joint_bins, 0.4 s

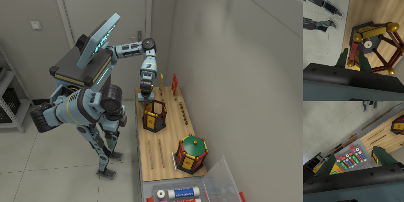R joints 164 52 -132 75 -58 115 -165, 379 -453 592, 0 0 -100, 0 100 0, 110. L joints 114 21 -115 111 99 -67 16, 370 64 215, 0 0 -100, 93 36 0, 32. Torso joints 518. Base. Camera 605 -877 1273, -14 68 -72, 97 24 4

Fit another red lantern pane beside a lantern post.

128 128 128 128 128 128 128 255 143 135 132 130 144 120 169 67 128 128 128 128
